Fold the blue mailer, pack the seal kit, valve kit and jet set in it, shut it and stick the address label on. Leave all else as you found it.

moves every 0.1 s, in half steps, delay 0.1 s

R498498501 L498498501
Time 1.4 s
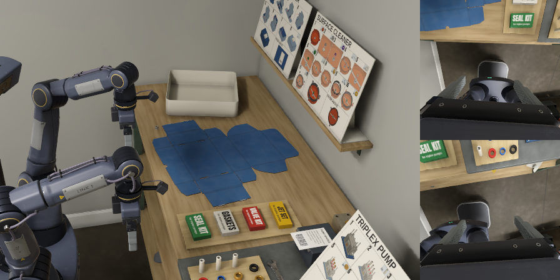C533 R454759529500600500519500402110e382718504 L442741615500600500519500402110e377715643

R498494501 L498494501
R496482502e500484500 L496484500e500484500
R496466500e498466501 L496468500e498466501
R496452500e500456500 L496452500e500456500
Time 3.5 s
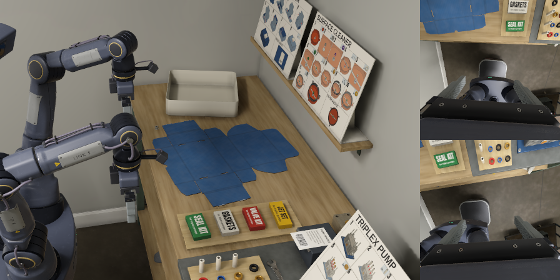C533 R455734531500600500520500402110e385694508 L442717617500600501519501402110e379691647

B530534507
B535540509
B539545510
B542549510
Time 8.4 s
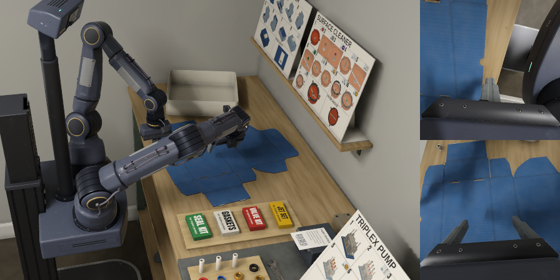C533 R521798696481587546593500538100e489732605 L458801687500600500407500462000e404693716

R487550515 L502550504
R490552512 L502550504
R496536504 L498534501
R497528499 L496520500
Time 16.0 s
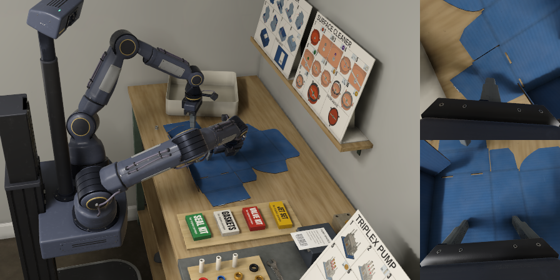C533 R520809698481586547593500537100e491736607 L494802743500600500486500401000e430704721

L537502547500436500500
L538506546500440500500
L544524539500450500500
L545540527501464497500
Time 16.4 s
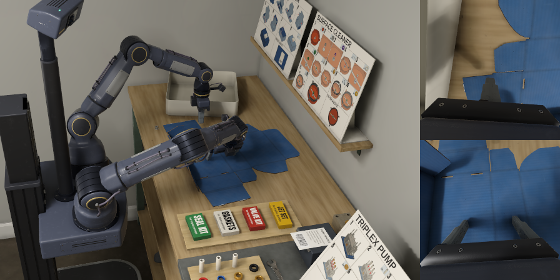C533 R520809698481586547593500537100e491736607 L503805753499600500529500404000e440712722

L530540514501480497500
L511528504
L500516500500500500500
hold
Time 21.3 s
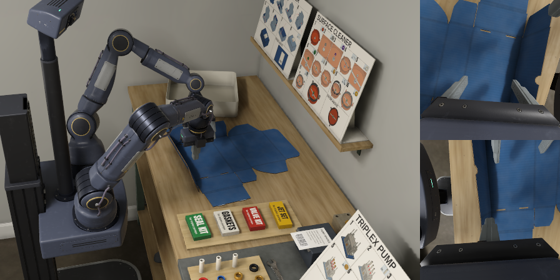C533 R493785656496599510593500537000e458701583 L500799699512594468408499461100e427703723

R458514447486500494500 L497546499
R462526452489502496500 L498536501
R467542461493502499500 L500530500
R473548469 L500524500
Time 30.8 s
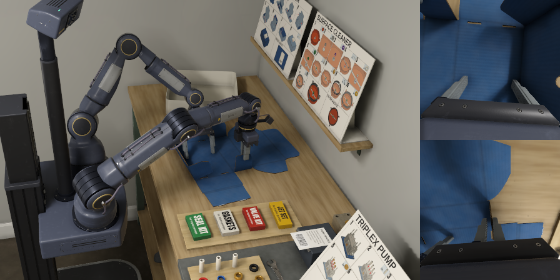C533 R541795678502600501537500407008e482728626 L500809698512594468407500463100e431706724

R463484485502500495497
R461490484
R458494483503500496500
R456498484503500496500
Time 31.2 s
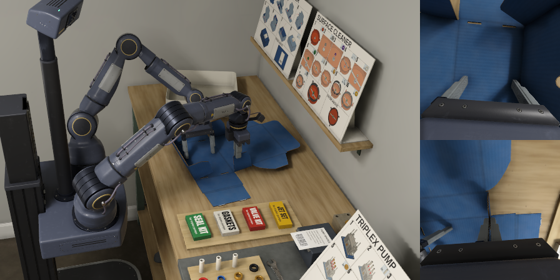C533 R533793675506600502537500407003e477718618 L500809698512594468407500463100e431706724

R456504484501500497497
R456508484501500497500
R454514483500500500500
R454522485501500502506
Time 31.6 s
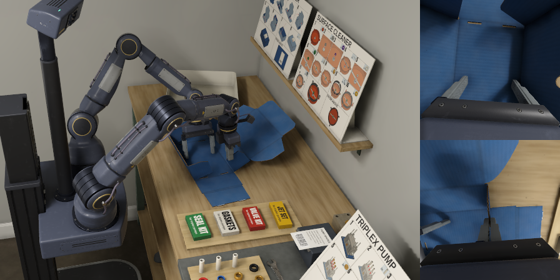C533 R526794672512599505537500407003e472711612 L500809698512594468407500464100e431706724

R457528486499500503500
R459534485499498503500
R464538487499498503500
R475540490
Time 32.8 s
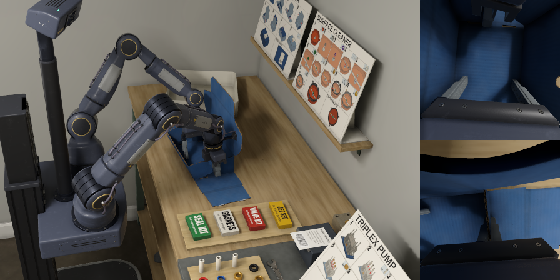C533 R517810668513599505537500407003e471710611 L500809698512594468407500464100e431707724

hold
R504514503500500500490 L497518499500496500460
L496474500500480500460
L491422504500460500460
L487390511502448499500
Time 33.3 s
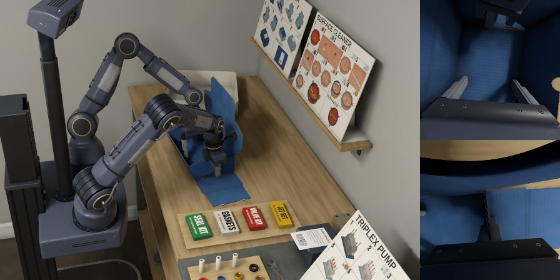C533 R517810668513599505537500407003e471710611 L499803699517594470413500451098e425703723

L479396521500442500460
L470430535500434500460
L464454549500424500473
L459472556500418500500
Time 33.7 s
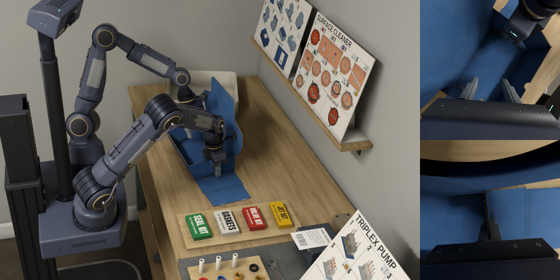C533 R517810668513599505537500407002e471710612 L493786706529594481446500416042e407695719

L458480559500416500500
L460494554500416500500
L467510546500416500500
L475530535499424498500
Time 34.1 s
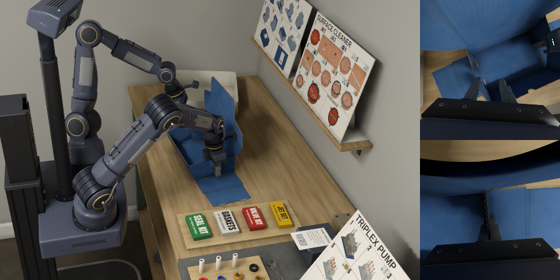C533 R517810668513599505537500407002e471710612 L485785718535594502505500400042e396692718

L484552526499438498500
L496582518500458500500e562500467
R502514499500498500500 L508598512500478500500e589508463
L521580510500492500500
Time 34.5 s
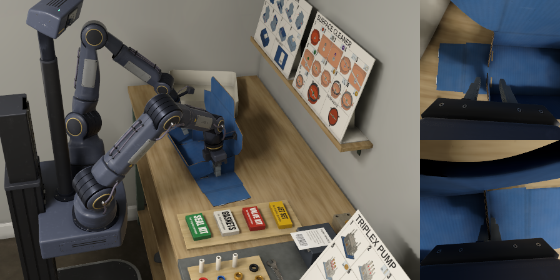C533 R517810668513599505537500407002e471710612 L484798722533594512535500406042e402692714

L530552514
R500506500496500506500 L534524514
R499498498495500512500 L530514512500500500478
R496492497495500516500 L527512509
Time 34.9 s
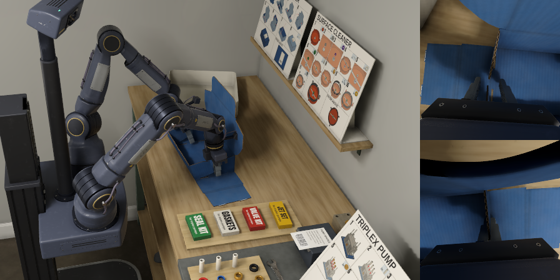C533 R517809668510599504537500407002e471711612 L491808725532594513537500407042e418696711

R496488497495500516500 L524514508500500500466
R495490498 L514514502
R497496499499500503500 L503514496501500497460
L500512496501500497471
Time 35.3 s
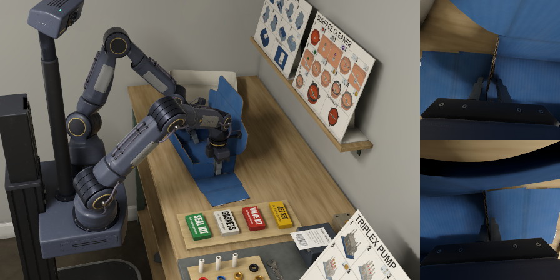C533 R517807668502600500537500407002e473713612 L495809726532594513537500407015e422697712

hold
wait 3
R500498500501500497522
hold
hold
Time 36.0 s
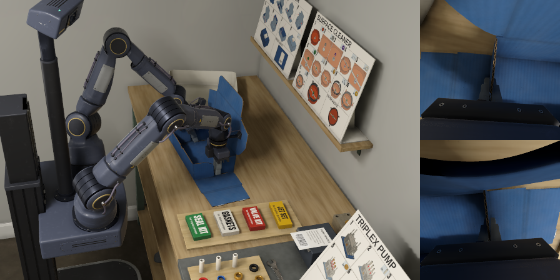C533 R517808668502600501537500407002e473713612 L495809725532594513537500407002e422698712

hold
hold
hold
R498470501
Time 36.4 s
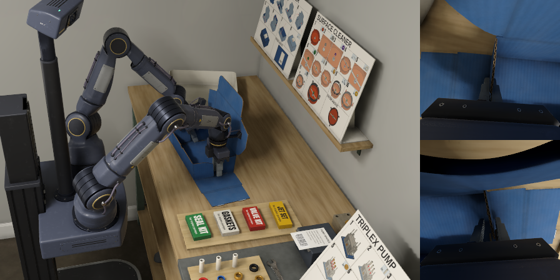C533 R517807668502600501537500407024e473713612 L495809725532594513537500407002e422698712

R498420501
R502392490500500500476
R506402472499498503500
R515432445
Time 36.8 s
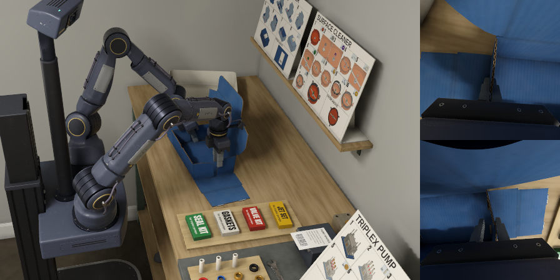C533 R517791667503600501537500407024e468707608 L495809725532594513537500407002e422698712

R523476417499500503500
R533512396
R539532386
R540544393498500501500
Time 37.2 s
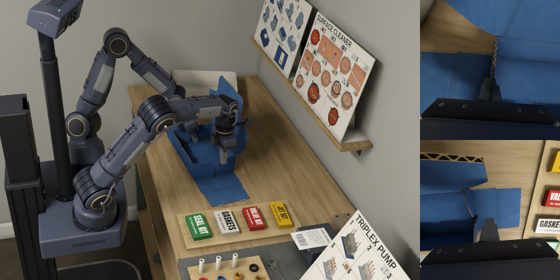C533 R522787651501600501537500407000e467706600 L495809725532594513537500407002e422698712

R541550395
R534562411
R523580435500500500500e530528474
R511568468
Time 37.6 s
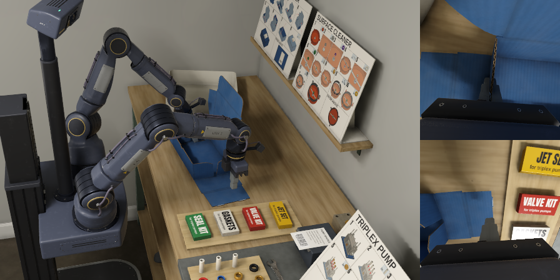C533 R531800628500600500537500407000e471710590 L495809725532594513537500407002e422698712

R504536487
R499506498
hold
hold
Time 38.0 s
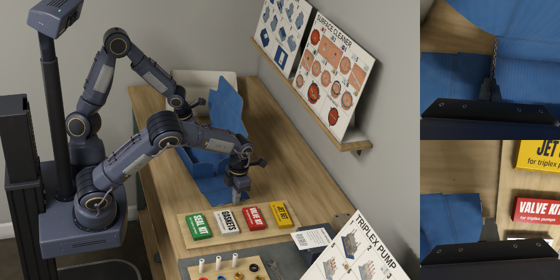C533 R532807625500600500537500407000e473711589 L495809725532594513537500407002e422698712

hold
hold
R499498503
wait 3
R496500502 L496514502492498497500
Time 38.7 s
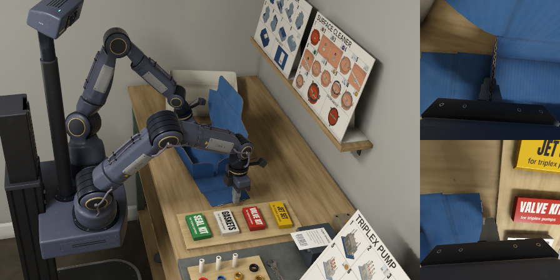C533 R532807625500600500537500407000e473711589 L495809725532594513537500407002e422698712

R494500505503502501500 L496512502486498494500
R491500518514502506500 L496512502488500495500
R488498526526500512500 L497512499495500498500
R489486523530500512500
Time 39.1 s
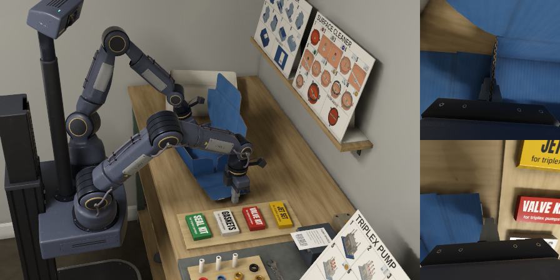C533 R531807628497600507536507407000e474712587 L495809726535593506537492407002e420698717

R489470523530500512500
R487458531536498513500 L497514499503500501500
R484450539541498515500 L497514499505500502500
R480446546545500518500 L497514499506500504500
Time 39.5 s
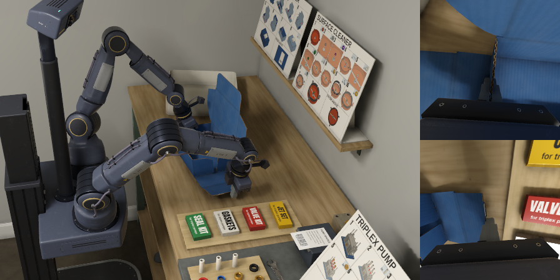C533 R529801631488594531535533412000e473714579 L495809726534594509537496407002e421698714

R478446551542500517500 L497514499505500502500
R474446560534500514500 L497512499503500501500
R472448565520500508500
R470456573495500498500
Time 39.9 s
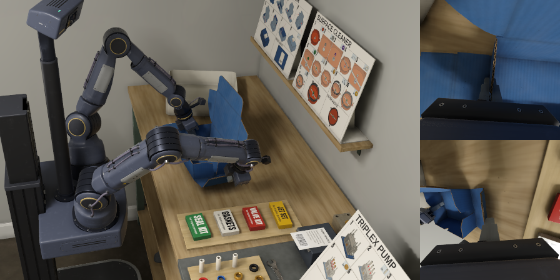C533 R525790642479581554530558424000e473715576 L495809726533594513537500407002e422698712

R467468577471500487500 L496512500500498500500
R465472582458500483500
R467476581456500479520
R478482563462504474500
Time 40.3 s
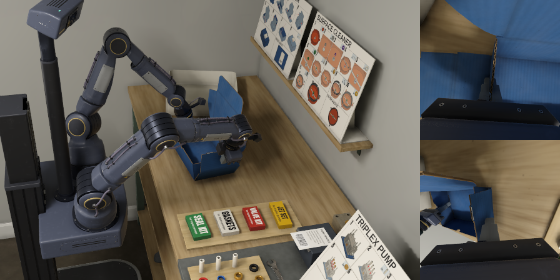C533 R519782658486592536534539414000e469708591 L495809726533594513537500407002e422698711

R489486541471506465540 L497512499500500500500
R496492529479506462500
R499500525483504462540
R501510524487504464531
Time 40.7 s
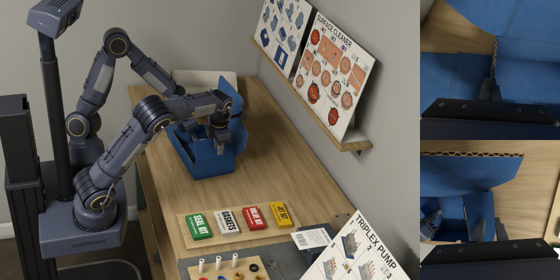C533 R517780666507598518536515408029e463703598 L495809726533594513537500407002e422698712

R500518522492502466537
R502528517499500471500
R504534509504500480500
R507540505504500489500
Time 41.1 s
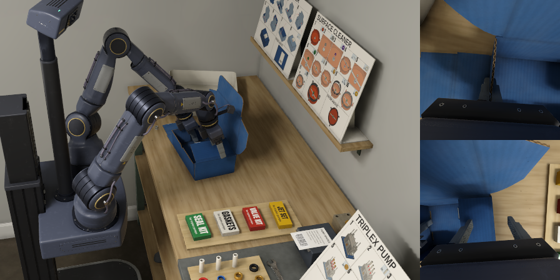C533 R517785671532594513537500407080e458700604 L495809726532594513537500407002e423698711

R507544505
R510546502
R513546496
R514548488
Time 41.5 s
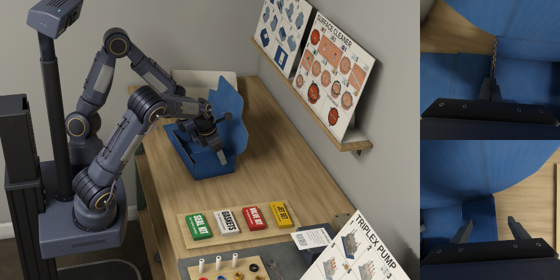C533 R519794672535593514537500407080e461702607 L495809726533594513537500407002e422698711

R513548487500500500460
R510544493
R507538501499500498460e520514513
R503528501
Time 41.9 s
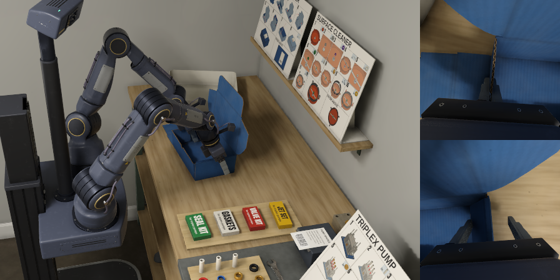C533 R522803670534593514537500407079e465705610 L495809726533594513537500407002e423698711

R500518500500500500460
R499510498500500500460
R499502498500500500460
R499498498500500500460
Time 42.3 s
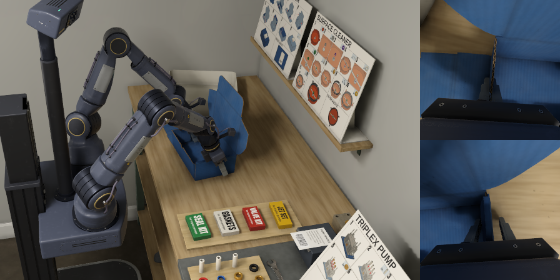C533 R522807670535593514537500407038e466706610 L495809726533594513537500407002e423697711

R500498500
hold
hold
hold
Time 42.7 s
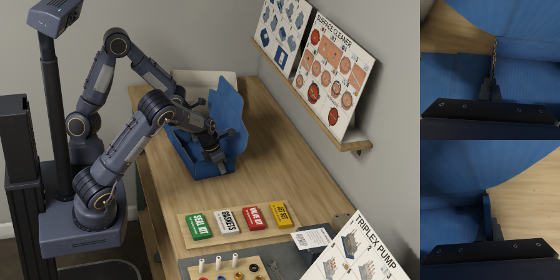C533 R522807670535593514537500407009e466706610 L495809726533594513537500407002e423697711

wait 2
L500498500
hold
R497498499
hold
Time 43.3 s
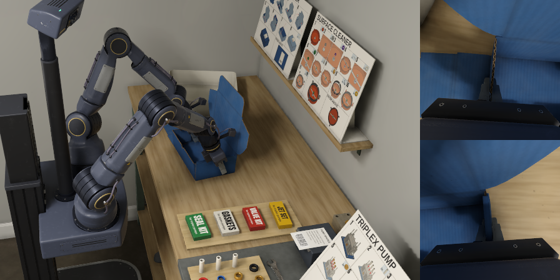C533 R522807670535593514537500407009e466706610 L496809726533594513537500407002e422698711

hold
L497500499
R497502499500500500507 L497500499500500500522
R497508499
R499516498
R499526498
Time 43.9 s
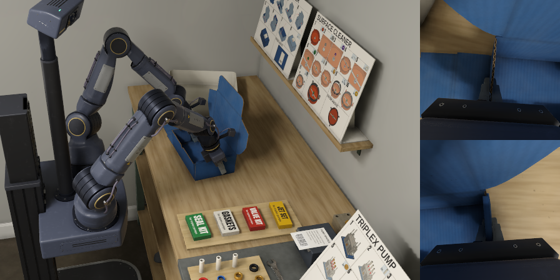C533 R522807670535593514537500407009e466706611 L495809726533594513537500407012e422697711

R499534498500502500507 L499482498
R499538498500502500500 L497448499
R499538498 L498418501
L497408504499500503500
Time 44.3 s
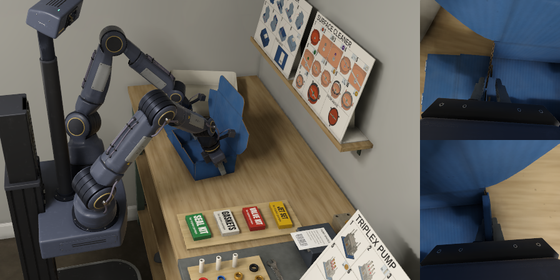C533 R522809670534593513537500407010e467707611 L495800726533594513537500407024e416695712

L493416513497500508497
L484432526494500514500
R500524500 L473460545491500522500
R500506500 L464492563488500530500
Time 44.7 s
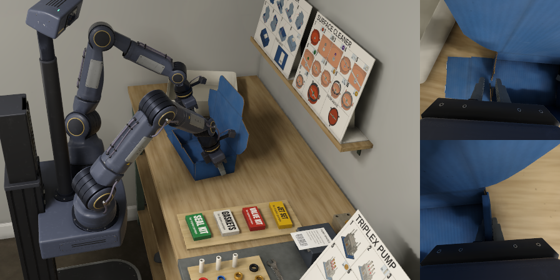C533 R522809670533593513537500407009e467707611 L491786731523597509537500407024e409694716

R503498492 L460518572488500530500
R507496479 L459534574491500522497
R510498462 L458546572493500517500
R511500450 L464554563496500513497
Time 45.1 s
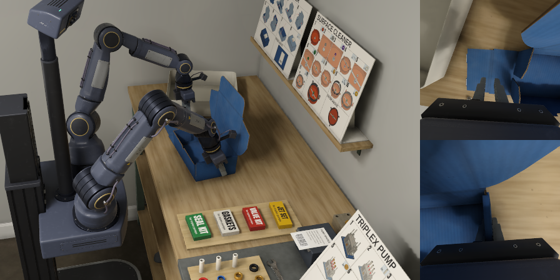C533 R523808667534593513537500407009e466706609 L483792747506600501537499407018e415697721

R511500450 L472566552498500510500
R509502460 L481576534500500504497
R506500477 L488564517499500503500
R503502487 L496532504501500502497
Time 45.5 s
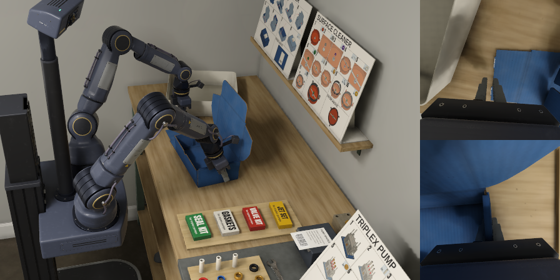C533 R525808659534593513536500407009e466705603 L479807755500600499537499407012e422702726

hold
R499500498 L498496496500500500497
hold
L499498498500500500497
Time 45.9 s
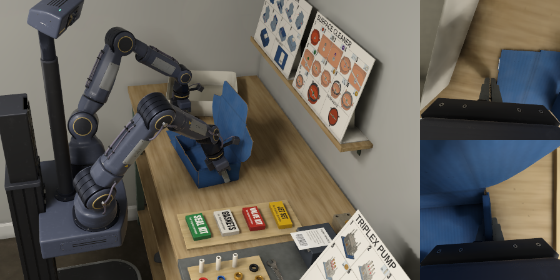C533 R525808658534593513536500407009e466705603 L479808755500600499537500407002e423702726

R499498498501498497490
R499496498
R499494498
hold
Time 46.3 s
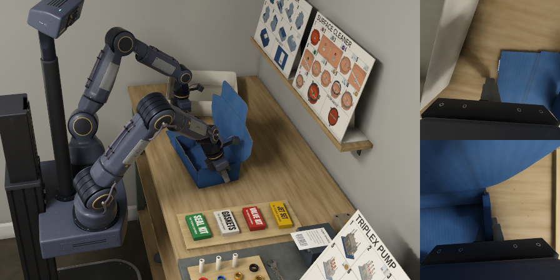C533 R525808658535593514537500407009e465705603 L479808755500600500537500407000e423702726

hold
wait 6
R498498496
hold
hold
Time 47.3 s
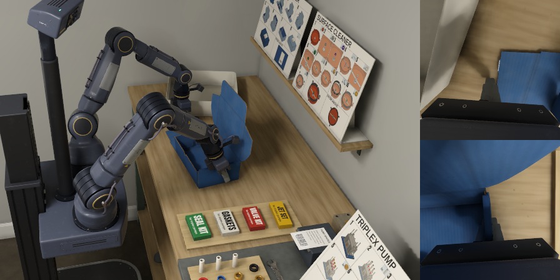C533 R525807658535593514537500407009e465704602 L479808755500600500537500407000e423702726

hold
R498504501500500500507
R498510501
R499518498
R499528498
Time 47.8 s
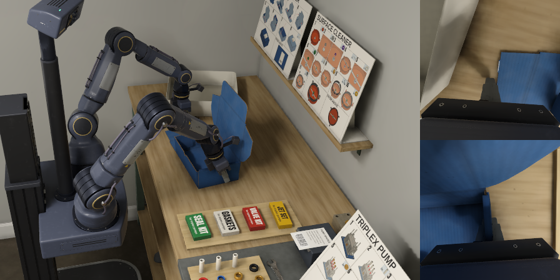C533 R525808658533593513537500407009e466705603 L479807755500600500537500407000e423702726

R499534498
R498540496501500497507 L500500500
R498540496
R500540496502502495500
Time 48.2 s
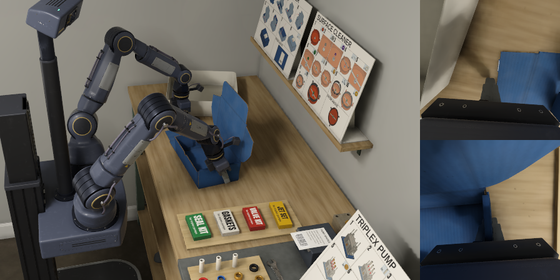C533 R525809658533594513537500407010e467706603 L479808755500600500537500407000e423702726

R501538497
R501534497
R501516497
R501498497
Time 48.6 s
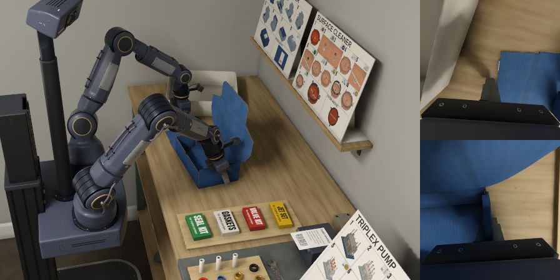C533 R525809658532594513537500407010e467706603 L479808755500600500537500407000e423703726

R501494497
hold
hold
hold
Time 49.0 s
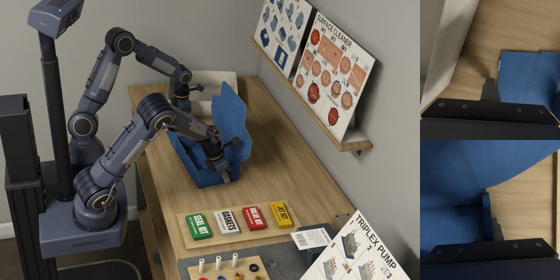C533 R525808658534593514537500407009e465705603 L479808755500600500537500407000e423703726

R499500498510500502490 L500500496
R499498498515500504500 L502500490499500498500
R501498497513500503500 L505500479486500494500
L507498474472500489500
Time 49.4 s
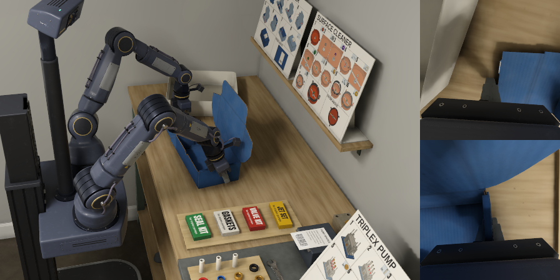C533 R525808658532593519536507407009e466705599 L480808753501600498537498407000e422703727

L507486479470500488500
L507470479471500487500
R496500502498500496500 L508458471466500486500
R496500504496500496500 L511452463458500483500
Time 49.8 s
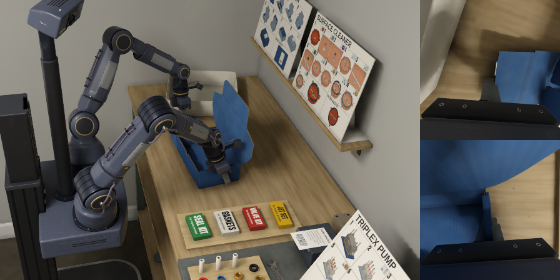C533 R526808657532593519537506407009e466705600 L481804749509597477536475410000e418703732

R496500506494500496500 L515448459455500482500
R496500506494500496500 L518444451455500482500
L522446442466500486500
L525448434480500492500
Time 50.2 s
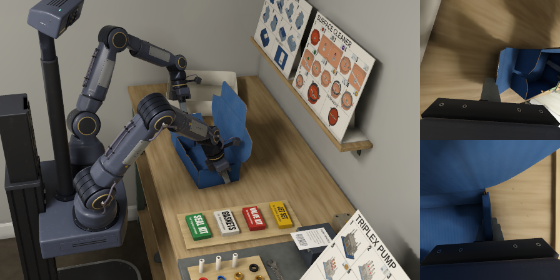C533 R525808658534593513536500407009e466705603 L484793741520583449531445423000e414704736

L526456427505502502500
R499498498501500497500 L528466421530500512500
L530474416542500517500
L531476420544498516520
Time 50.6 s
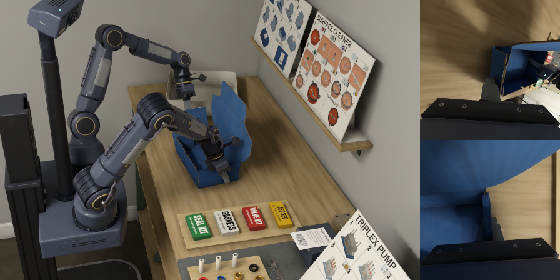C533 R525808658534593513536500407009e465705603 L490784726517589457532454418000e413699727

L526482440545496505500
L519486462546494493540
L515490477542494486500
R498500501 L517498480538496483540
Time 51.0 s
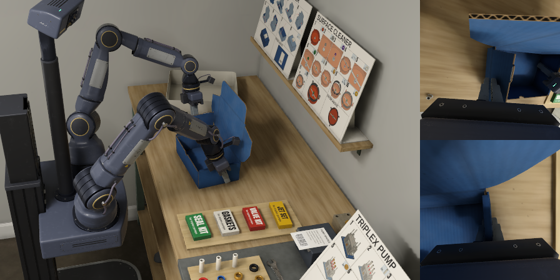C533 R525808658534593514536500407009e465705603 L495781715516598488536483408018e412695717

L516508483531498482534
L516518483529498481540
L513528491520498481500
L510536497509500482500
